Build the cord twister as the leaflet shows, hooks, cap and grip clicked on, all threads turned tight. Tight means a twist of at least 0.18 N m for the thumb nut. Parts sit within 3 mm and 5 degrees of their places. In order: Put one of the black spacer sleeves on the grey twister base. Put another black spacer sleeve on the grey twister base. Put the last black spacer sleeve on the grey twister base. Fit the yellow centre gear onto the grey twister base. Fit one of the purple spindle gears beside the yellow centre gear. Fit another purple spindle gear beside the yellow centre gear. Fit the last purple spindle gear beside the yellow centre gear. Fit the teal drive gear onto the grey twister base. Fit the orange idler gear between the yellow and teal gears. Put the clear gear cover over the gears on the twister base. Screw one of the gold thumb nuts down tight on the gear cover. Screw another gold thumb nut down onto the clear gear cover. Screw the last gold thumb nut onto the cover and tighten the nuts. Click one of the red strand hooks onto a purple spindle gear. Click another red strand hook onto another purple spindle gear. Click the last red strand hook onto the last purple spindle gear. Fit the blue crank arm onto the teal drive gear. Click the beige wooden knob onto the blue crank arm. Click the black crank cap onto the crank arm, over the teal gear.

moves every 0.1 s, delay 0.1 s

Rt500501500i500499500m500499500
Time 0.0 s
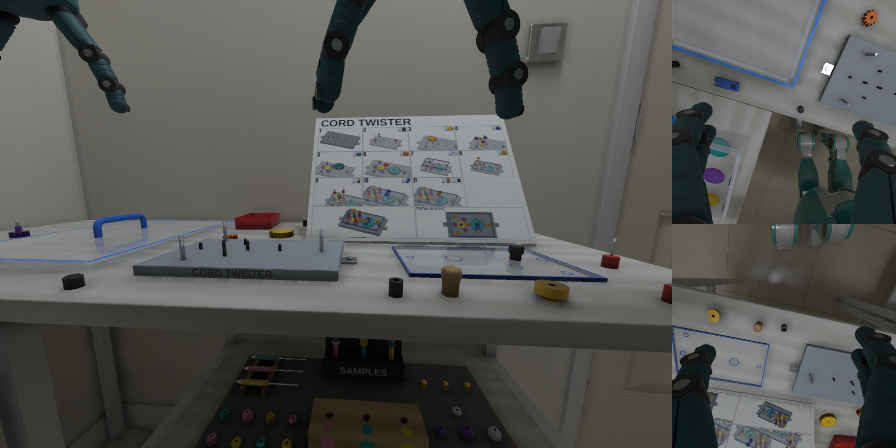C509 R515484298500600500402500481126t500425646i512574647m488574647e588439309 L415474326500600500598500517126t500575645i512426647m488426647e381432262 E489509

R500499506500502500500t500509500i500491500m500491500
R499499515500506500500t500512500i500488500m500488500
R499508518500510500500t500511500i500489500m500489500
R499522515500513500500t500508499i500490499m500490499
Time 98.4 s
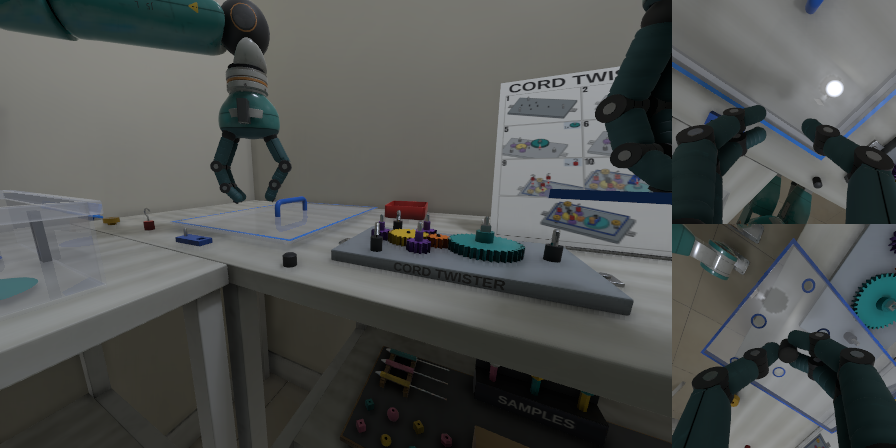C512 R549500284500600499493501600006t500489644i512512646m488511646e615443246 L466508351500600500600500509033t500526645i512475647m488476646e398453320 E528512

R478499526501525500500
R480499527501525500500
R481499528501525500500
R482500528500524500500
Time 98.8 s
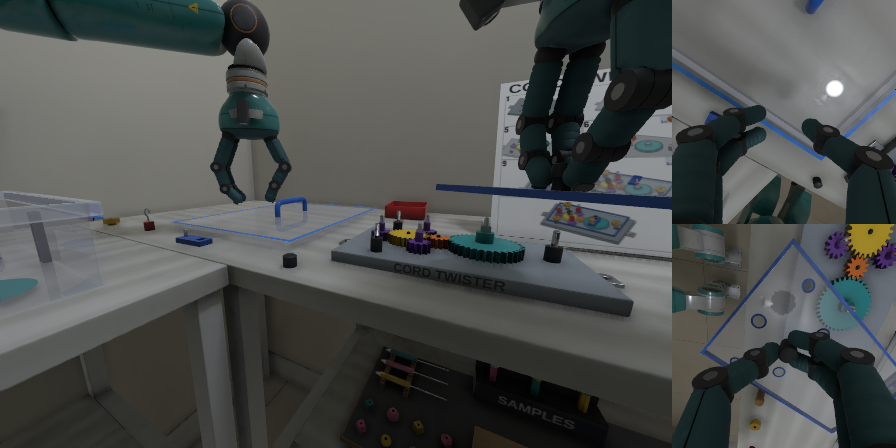C512 R540500296500600500530500595006t500489644i512512646m488511646e605440256 L466508351500600500600500509033t500526645i512475647m488476646e398453320 E528512

R483500528500524500500
R483499529501525500500e477495515
R483500529501525500500e474496516
R483500529501524500500e473498516
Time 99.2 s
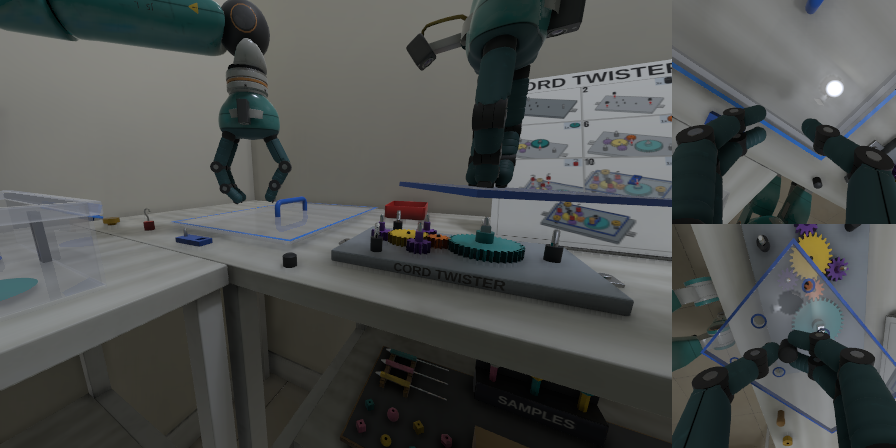C512 R532500308500600499563501578006t500489644i512512646m488511646e595439264 L466508351500600500600500509033t500526645i512475647m488476646e398453320 E528512

R483502529501524500500e473499515
R483503529501524500500
R484505527500524500500
R487507521500520500500
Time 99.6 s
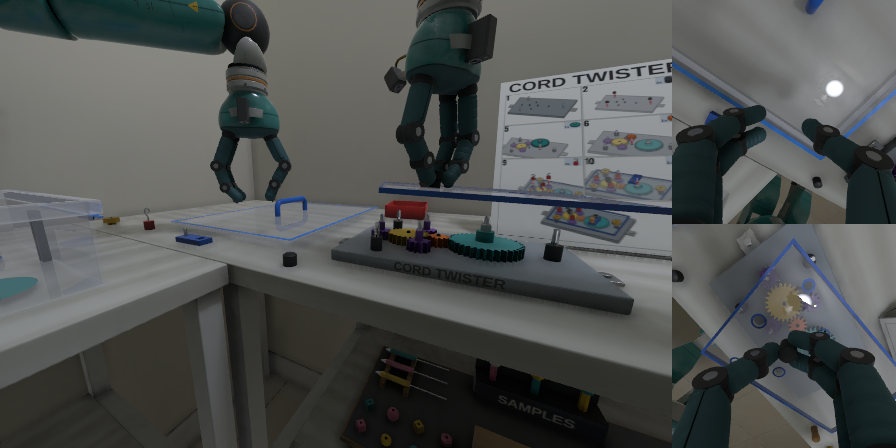C512 R525501321499600500586501551006t500489644i512512646m488511646e584439271 L466508351500600500600500509033t500526645i512475647m488476646e398453320 E528512

R491507514501515499500
R496504507501508499500
L500500500
hold
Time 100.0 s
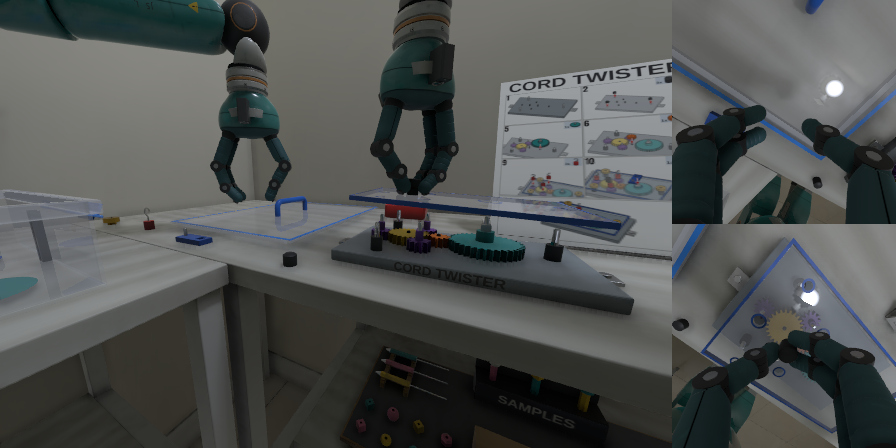C512 R522503326500600500594500534006t500489644i512512646m488511646e577441275 L466508351500600500600500509033t500526645i512475647m488476646e398453320 E528512

hold
R498504499498501498500
R497508499496502496500
R497510500497501496500
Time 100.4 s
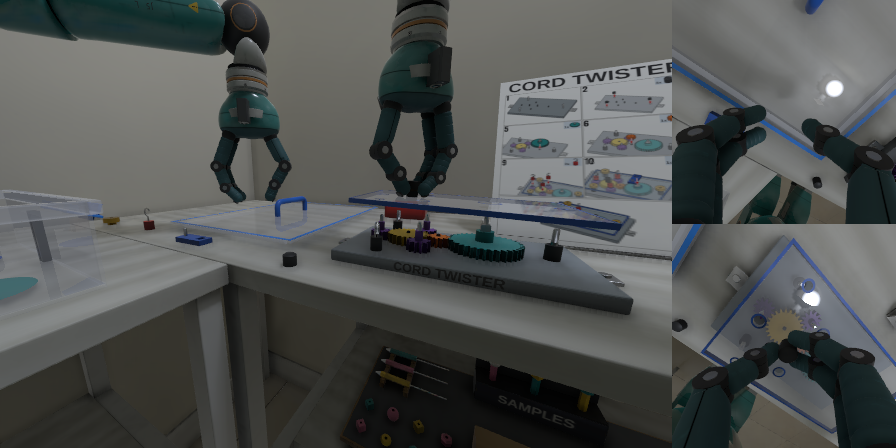C512 R521505326502600498594499533006t500489644i512512646m488511646e576441275 L466508351500600500600500509033t500526645i512475647m488476647e398453320 E528512

R500509500
R500507500
R500505500
hold
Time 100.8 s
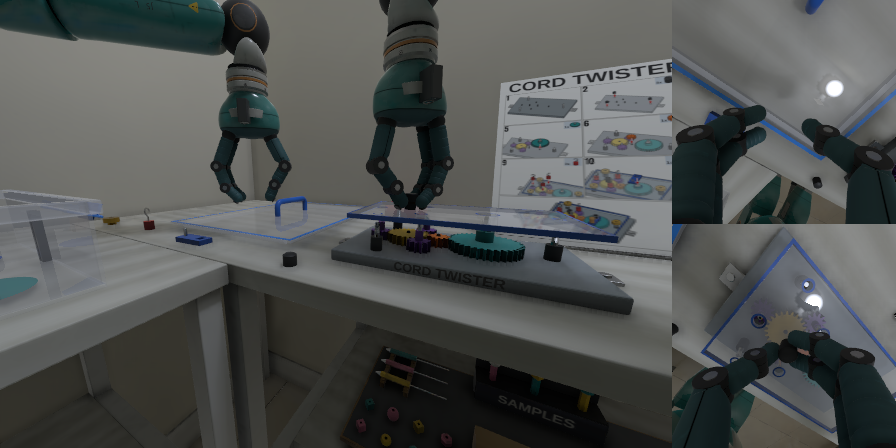C512 R521508326504600497595497532006t500489644i512512646m488511646e573443277 L466508351500600500600500509033t500526645i512475647m488476646e398453320 E528512

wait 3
R501500500
R501501500
R501503500
R500505500
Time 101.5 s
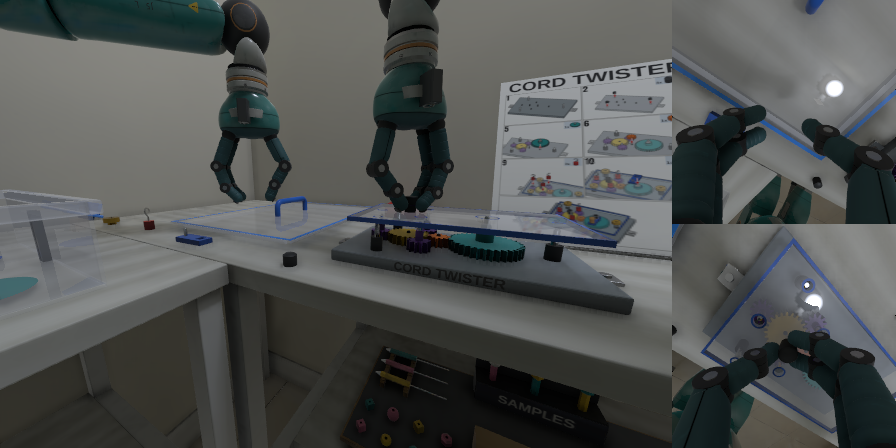C512 R521509326504600497595497532006t500489644i512512646m488511646e574444277 L466508351500600500600500509033t500526645i512475647m488476646e398453320 E528512

R500506500t500521489i500481491m500481491
R499507500
R499507500500501500500
R500507499
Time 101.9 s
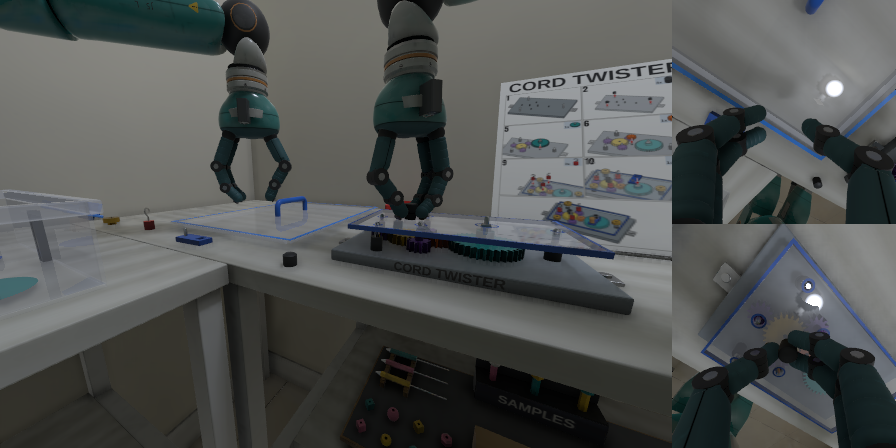C512 R521512326504600497595497532006t500489644i512512646m488511646e574445277 L466508351500600500600500509033t500526645i512475647m488476646e398453320 E528512

hold
R501501500
hold
hold
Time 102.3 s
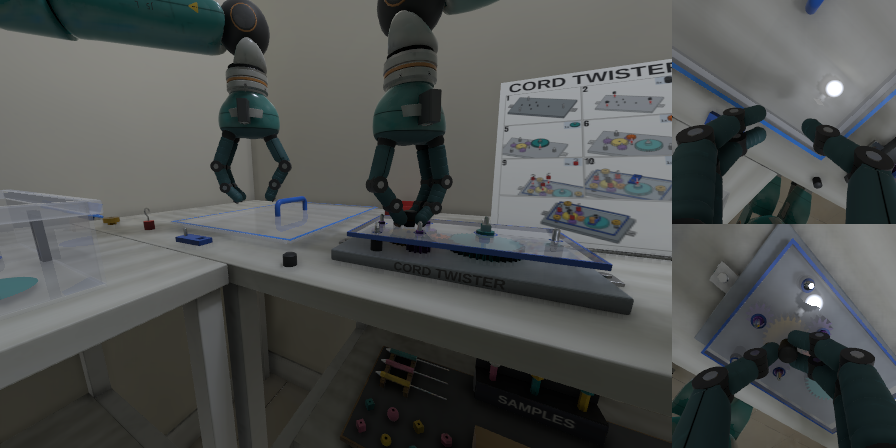C512 R521513326504600497595497532006t500489644i512512646m488511646e574446278 L466508351500600500600500509033t500526645i512475647m488476646e398453320 E528512

hold
R500501500t500516492i500485493m500486493
Rt500506498i500495498m500495498
Rt500499500i500501500m500501500
Rt500498500i500502500m500502500
R500500500t500497500i500503500m500503500
R500499500t500496500i500504500m500504500
R500494500t500488501i500511500m500512500e498494499
R500488499500498500500t500488501i500511500e498490498
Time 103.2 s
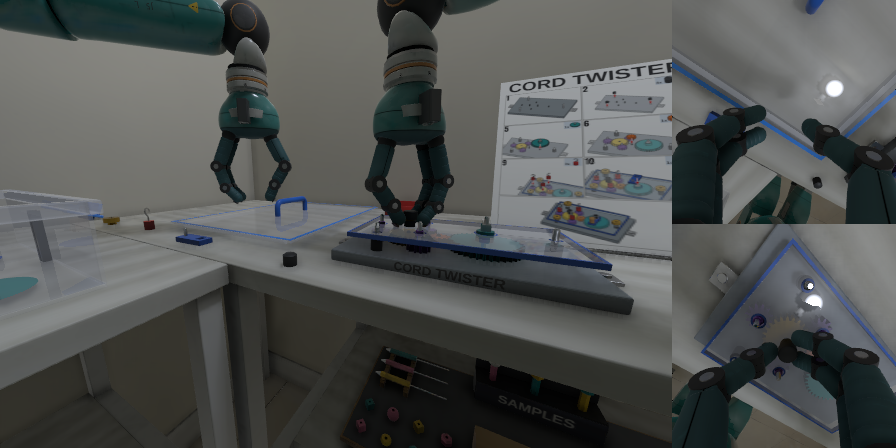C512 R521513326504600497595497531013t500485644i512516646m488515646e574446278 L466508351500600500600500509033t500526645i512475647m488476646e398453320 E528512

R505480495500491500500t500491501i500507501m500508501
R513477489499481500500t500497500m500503500
R527482477499470500500
R538491467499463499500
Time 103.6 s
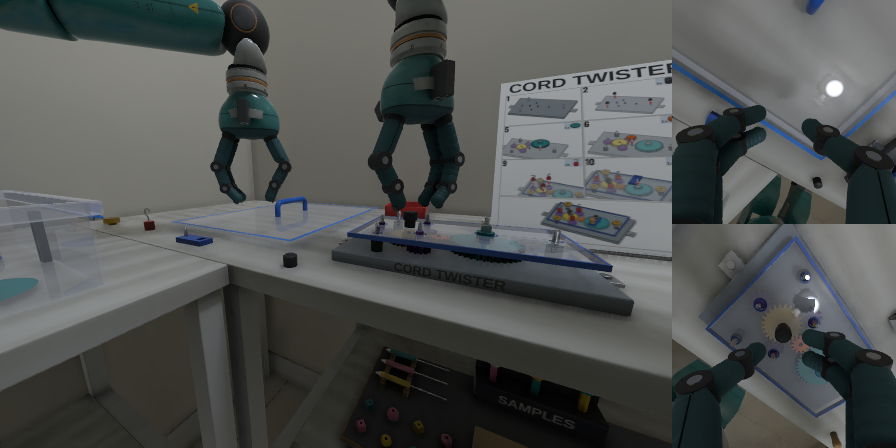C512 R524506323505600497589497545034t500474645i512525647m488525647e577442275 L466508351500600500600500509033t500526645i512475647m488476646e398453320 E528512

R544497461499459499500e551498472
R545500461498459500500e549499468
R544500461498459500500
R544500461498458500500
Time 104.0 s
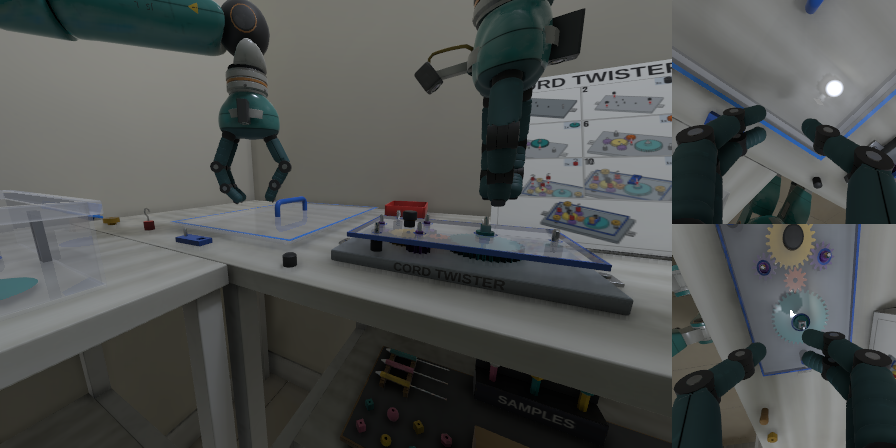C512 R544504306506600500544498590033t500475645i512525647m488525646e602441259 L466508351500600500600500509033t500526645i512475647m488476647e398453320 E528512

R545500461498458500500
R545500461498459500500
R544500461498459500500e535505447
R544500461498458500500e531505442
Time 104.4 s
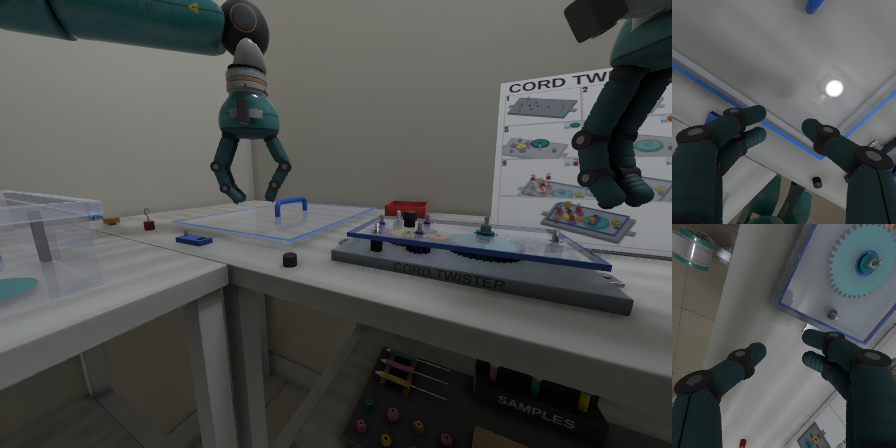C512 R560504291506600502492499600033t500474645i512525647m488525646e616443244 L466508351500600500600500509033t500526645i512475647m488476646e398453320 E528512

R545501461498458500500e526506438
R545503461497459500500
R544509462497458500500
R541516464498458501500
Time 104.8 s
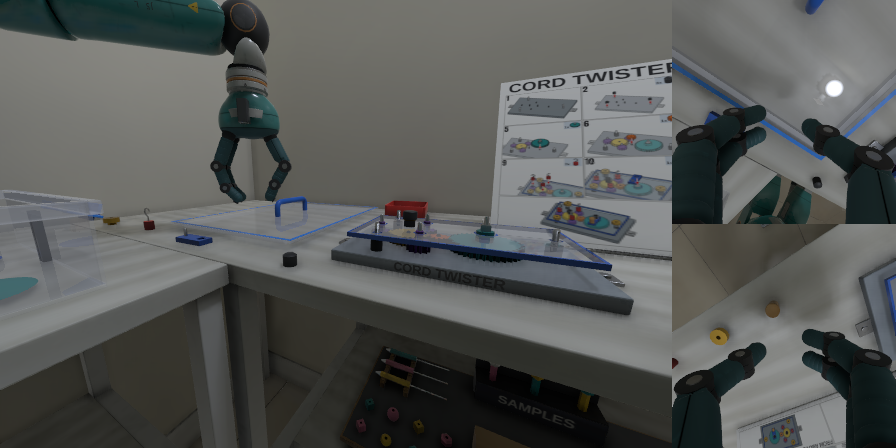C512 R579504274504600503436500577033t500474645i512525647m488525646e627446217 L466508351500600500600500509033t500526645i512475647m488476646e398453320 E528512

R534520470498458501500
R526521478498459500500
R516518486498466500500
R510514492498474500500
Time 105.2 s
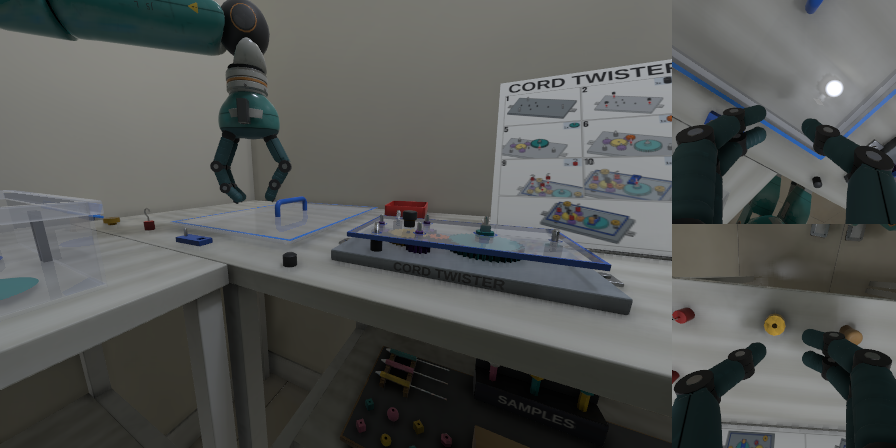C512 R594513261501600501402500520033t500474645i512525647m488525646e629450193 L466508351500600500600500509033t500526645i512475647m488476646e398453320 E528512

R505508496499485500500
hold
hold
hold
